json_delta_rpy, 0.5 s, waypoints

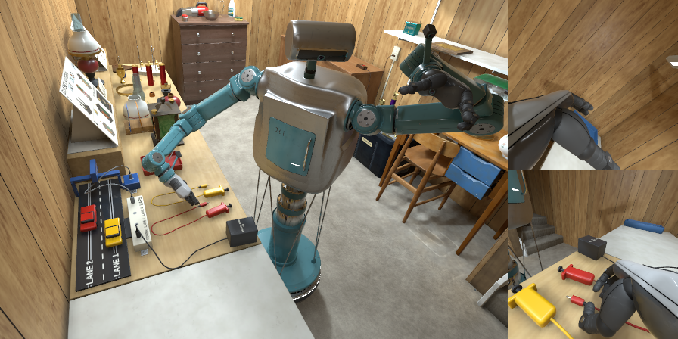R 418 -223 42, -50 18 -85, 36 93 -2, 13, tips 17 27 107, 17 66 108, 6 44 75. L 411 422 658, 99 -14 -7, -13 -98 14, 96, tips 15 12 123, 21 -106 124, 4 -106 125. Base. Camera 1036 458 871, -67 -45 -59, -60 80 7

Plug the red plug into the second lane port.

{"right": {"position": {"x": -0.1, "y": 10.8, "z": -6.9}, "rotation": {"roll": 1.7, "pitch": 2.6, "yaw": 1.1}, "thumb": {"thumb_x": -0.1, "thumb_y": -0.2, "thumb_z": 0.0}, "index": {"index_x": -0.2, "index_y": 0.0, "index_z": -0.1}, "middle": {"middle_x": -0.8, "middle_y": 0.0, "middle_z": 0.3}}, "left": {"position": {"x": -0.6, "y": -0.6, "z": -0.7}, "rotation": {"roll": 0.0, "pitch": -0.1, "yaw": 0.0}}, "base": {"forward": -0.5, "left": -0.4, "turn_left": 0.0}}
